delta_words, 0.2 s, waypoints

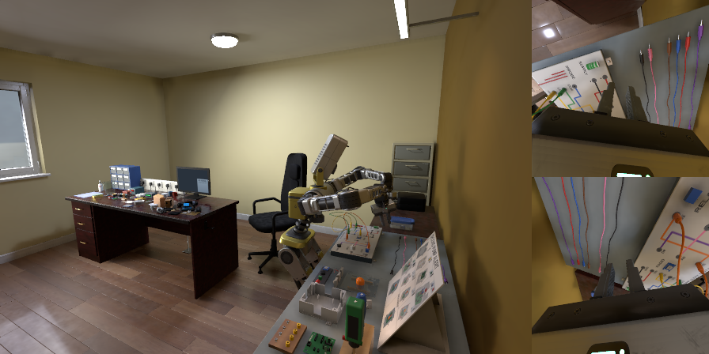R 637 499 1393, 31 92 23, -95 31 4, 22. L 743 506 1625, 5 100 -8, 53 -10 -84, 22. Base. Camera 671, 0 17 99, 100 2 0

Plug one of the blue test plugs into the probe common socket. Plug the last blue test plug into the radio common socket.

R right 20 down 4 near 61 tipnear 10 cw 6 tipleft 3 L right 42 down 2 near 35 tipaway 5 ccw 6 tipright 8 B500500500
